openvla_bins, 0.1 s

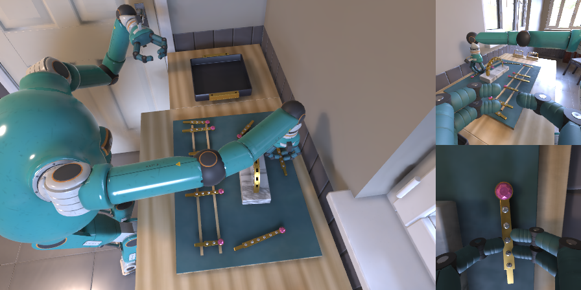R 224 44 994, 4 59 81, 99 -11 3, 8, tips 0 -14 129, 12 11 131, -12 12 130. L -212 -302 969, 54 78 -30, -84 48 -27, 18, tips 0 18 130, 12 -17 130, -12 -17 130. Base. Camera 853, -2 -59 -81

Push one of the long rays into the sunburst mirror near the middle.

128 125 123 128 128 128 0 128 129 128 128 128 128 128 127 127 128 128 128 128 128 128 36 128 128 128 128 128 128 128 128 128 128 128 128
